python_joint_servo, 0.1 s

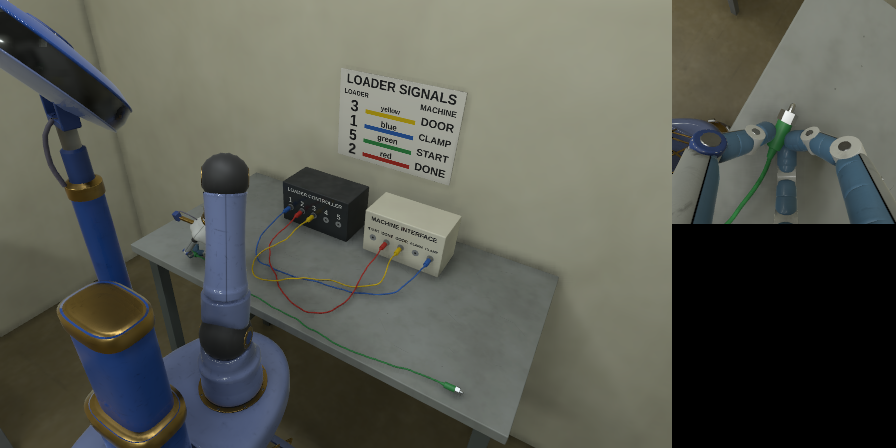R joints -19 13 27 122 34 35 17, 305 369 42, -9 48 -87, 100 3 -9, 8, tips 0 -17 145, 4 7 143, -8 8 143. Torso joints 394. Base. Camera -401 -539 874, 72 43 -55, 53 -85 3
arm.servo_j([-0.326, 0.230, 0.464, 2.121, 0.594, 0.606, 0.296])
arm.gripper.move(0.008)
arm.move_thumb(0.000, -0.017, 0.145)
arm.move_index(0.004, 0.007, 0.143)
arm.move_middle(-0.008, 0.008, 0.143)
torso.move(0.394)
base.move(0.000, 0.000, 0.000)

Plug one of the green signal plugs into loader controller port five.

arm.servo_j([-0.326, 0.226, 0.464, 2.117, 0.593, 0.615, 0.300])
arm.gripper.move(0.000)
arm.move_thumb(0.000, 0.006, 0.132)
arm.move_index(0.001, -0.009, 0.137)
arm.move_middle(-0.001, -0.008, 0.136)
